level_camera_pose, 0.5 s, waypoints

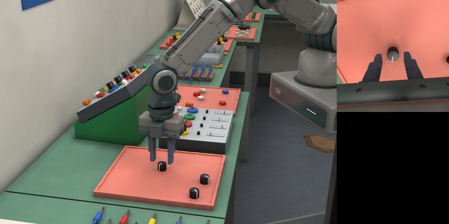R -18 592 1152, 0 100 1, 94 0 -34, 39. Base. Camera 1420, 0 37 93, 100 0 0
R496648538500600501594500466039 B500500500

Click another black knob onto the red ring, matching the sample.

R496653538500600500594500466000 B500500501
